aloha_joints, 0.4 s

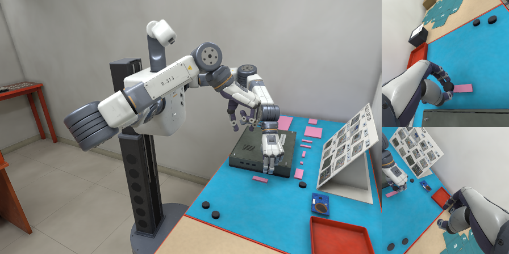R joints 148 77 -116 116 97 -80 29, 460 -339 337, 0 0 -100, 98 18 0, 15, tips 15 25 125, 15 68 125, 6 43 74, -10 41 66, -22 39 60. L joints 93 11 -106 83 100 -38 -9, 535 -119 64, 1 1 -100, -22 98 1, 21, tips 15 -29 124, 24 -65 125, 6 -63 125, -10 -43 56, -22 -42 51. Torso joints 631. Base. Camera 520 -978 628, -30 86 -41, 95 30 -5
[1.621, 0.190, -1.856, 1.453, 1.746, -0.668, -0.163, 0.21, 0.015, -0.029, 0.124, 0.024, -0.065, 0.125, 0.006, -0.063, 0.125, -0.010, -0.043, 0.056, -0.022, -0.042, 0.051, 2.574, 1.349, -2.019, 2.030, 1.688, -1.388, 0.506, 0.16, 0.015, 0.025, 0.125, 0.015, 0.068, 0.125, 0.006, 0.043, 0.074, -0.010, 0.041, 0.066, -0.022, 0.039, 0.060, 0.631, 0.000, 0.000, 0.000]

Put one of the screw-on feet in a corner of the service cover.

[1.646, 0.277, -1.827, 1.802, 1.080, -0.873, 0.926, 0.06, 0.016, -0.043, 0.121, 0.023, -0.057, 0.123, 0.006, -0.057, 0.123, -0.010, -0.043, 0.056, -0.021, -0.041, 0.052, 2.574, 1.348, -2.019, 2.031, 1.687, -1.388, 0.507, 0.16, 0.015, 0.026, 0.125, 0.015, 0.068, 0.125, 0.006, 0.043, 0.075, -0.010, 0.041, 0.066, -0.021, 0.039, 0.060, 0.631, 0.000, 0.000, 0.000]
